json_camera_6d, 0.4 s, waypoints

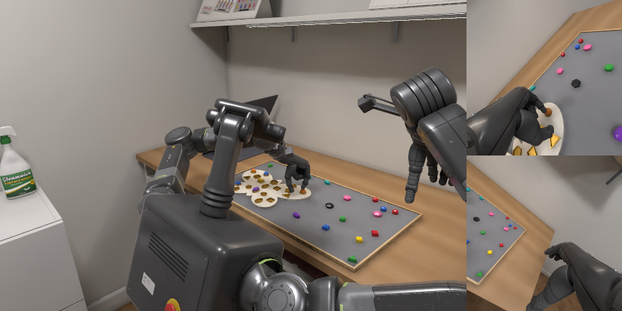R 370 61 663, 6 93 36, 77 -27 58, 96, tips 15 -12 123, 21 106 124, 4 106 125, -13 107 122, -28 104 102. L 212 104 1127, 6 93 36, -91 20 -36, 15, tips 15 -25 124, 15 -68 125, 7 -43 73, -10 -40 66, -21 -39 59. Base. Camera 561, -6 -93 -36
{"right": {"position": [0.370, 0.061, 0.663], "rotation": [-0.633, -0.245, 0.735, 0.772, -0.267, 0.576], "gripper": 0.096, "thumb": [0.015, -0.012, 0.123], "index": [0.021, 0.106, 0.124], "middle": [0.004, 0.106, 0.125], "ring": [-0.013, 0.107, 0.122], "little": [-0.028, 0.104, 0.102]}, "left": {"position": [0.212, 0.104, 1.127], "rotation": [0.405, 0.307, -0.861, -0.912, 0.201, -0.357], "gripper": 0.015, "thumb": [0.015, -0.025, 0.124], "index": [0.015, -0.068, 0.125], "middle": [0.007, -0.043, 0.073], "ring": [-0.010, -0.040, 0.066], "little": [-0.021, -0.039, 0.059]}, "base": [0.000, 0.000, 0.000]}

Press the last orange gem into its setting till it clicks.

{"right": {"position": [0.370, 0.060, 0.664], "rotation": [-0.633, -0.245, 0.735, 0.772, -0.267, 0.576], "gripper": 0.096, "thumb": [0.015, -0.012, 0.123], "index": [0.021, 0.106, 0.124], "middle": [0.004, 0.106, 0.125], "ring": [-0.013, 0.107, 0.122], "little": [-0.028, 0.104, 0.102]}, "left": {"position": [0.214, 0.097, 1.120], "rotation": [0.385, 0.310, -0.869, -0.921, 0.184, -0.342], "gripper": 0.026, "thumb": [0.015, -0.020, 0.124], "index": [0.015, -0.077, 0.125], "middle": [0.006, -0.044, 0.074], "ring": [-0.010, -0.040, 0.065], "little": [-0.021, -0.039, 0.060]}, "base": [0.000, 0.000, 0.000]}
